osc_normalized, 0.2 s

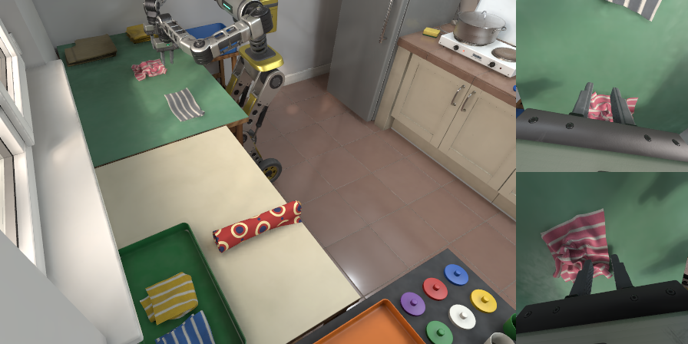R 416 -271 111, 8 1 -100, -100 -3 -8, 31. L 423 -77 112, 9 -15 -99, 100 4 8, 30. Base. Camera 765 1511 919, -33 -61 -72, -88 48 0

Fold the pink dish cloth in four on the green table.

[0.056, -0.210, -0.032, 0.006, 0.048, 0.001, 0.44, 0.049, -0.243, -0.032, 0.004, 0.051, -0.016, 0.45, 0.000, 0.000, 0.000]
